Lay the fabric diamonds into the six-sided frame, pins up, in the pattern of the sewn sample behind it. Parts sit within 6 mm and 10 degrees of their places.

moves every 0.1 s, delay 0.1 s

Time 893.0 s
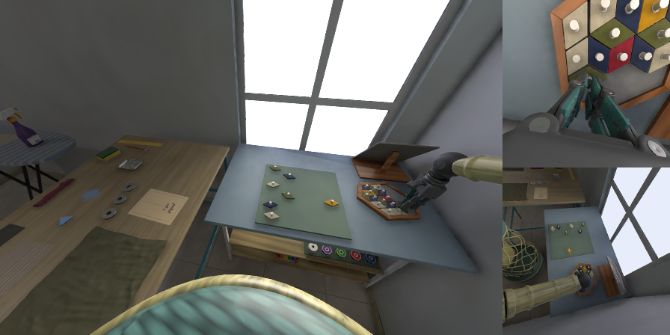C541 R674653361500600500526500596009e663535258

R496501499
R498500499500500500514
hold
hold
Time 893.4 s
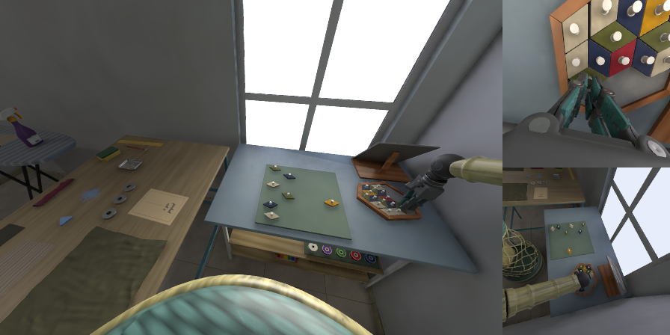C541 R672654361500600500526500596012e663535258

hold
hold
R500493500
R498486501
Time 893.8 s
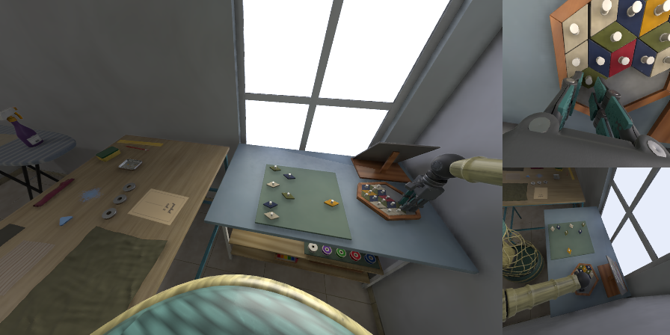C541 R672654361500600500526500596023e663535258

R491479502500497500500
R481477503500494500500
R466481506500492500500
R454488508500491500500
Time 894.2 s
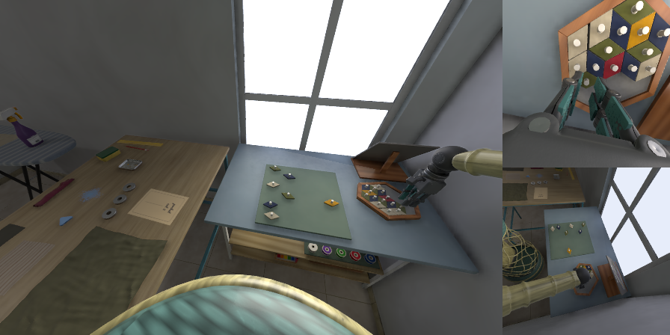C541 R667646362500600500521500598023e662531256

R449494509500491500500e488487514
R448498509500491500500e486488517
R448500509500490500500e486491519
R448500508499490501500
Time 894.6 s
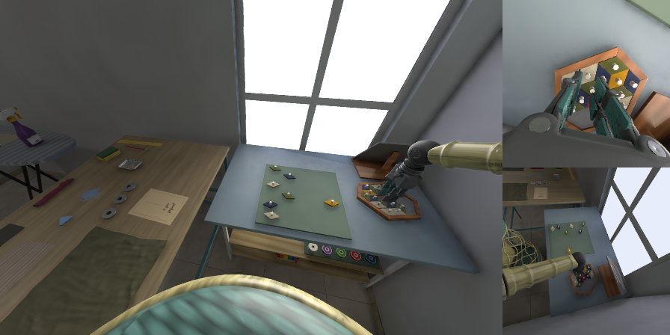C541 R644643366501600500506500600023e657525262

R448499508500491501500
R448499508500491500500
R448499509500490500500
R447500510500490501500e482495523
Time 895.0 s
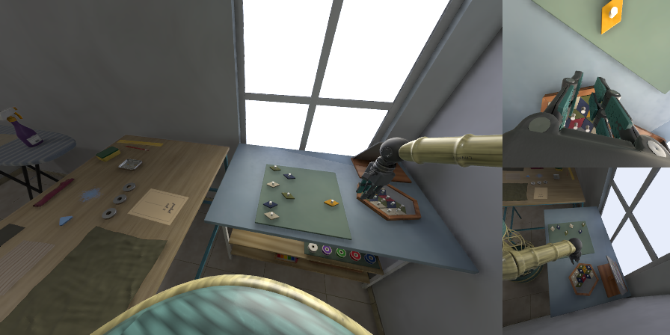C541 R621643370501600500491500600023e651522270

R449500508500491501500
R448499508500491500500
R448500508500491500500
R448500508500490501500
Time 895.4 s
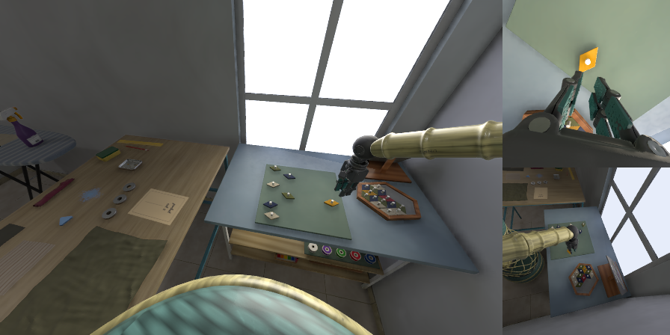C541 R598643374501600500477500597023e642520281

R449500508500490501500e477497524
R448499509500491500500
R447499509500491500500
R448500509500490500500
